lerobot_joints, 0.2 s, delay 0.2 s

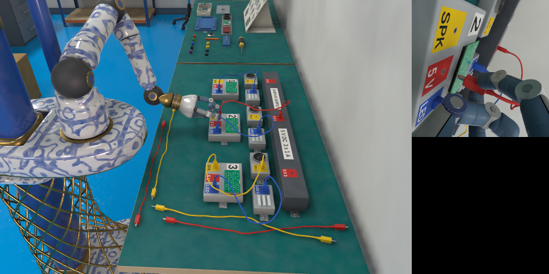R joints -87 68 -29 128 61 -53 33, 461 245 77, 95 -1 -30, 30 -14 94, 18, tips 0 28 102, 10 -1 144, -12 1 145. Torso joints 588. Base. Camera 484 -824 780, -5 79 -61, 100 5 -2
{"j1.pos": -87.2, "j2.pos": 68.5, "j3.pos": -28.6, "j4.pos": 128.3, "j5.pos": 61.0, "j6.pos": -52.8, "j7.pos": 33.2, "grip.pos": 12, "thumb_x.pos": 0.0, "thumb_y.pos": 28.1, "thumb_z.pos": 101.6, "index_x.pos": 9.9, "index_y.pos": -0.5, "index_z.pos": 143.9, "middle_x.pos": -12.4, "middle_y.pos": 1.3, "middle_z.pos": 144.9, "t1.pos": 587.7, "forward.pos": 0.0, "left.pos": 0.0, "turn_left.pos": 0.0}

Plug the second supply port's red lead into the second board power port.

{"j1.pos": -86.3, "j2.pos": 66.6, "j3.pos": -28.1, "j4.pos": 128.9, "j5.pos": 58.9, "j6.pos": -50.4, "j7.pos": 32.9, "grip.pos": 2, "thumb_x.pos": 0.0, "thumb_y.pos": 28.2, "thumb_z.pos": 102.4, "index_x.pos": -6.3, "index_y.pos": -0.9, "index_z.pos": 136.1, "middle_x.pos": 4.4, "middle_y.pos": -0.1, "middle_z.pos": 137.1, "t1.pos": 587.7, "forward.pos": -0.1, "left.pos": -0.1, "turn_left.pos": 0.0}
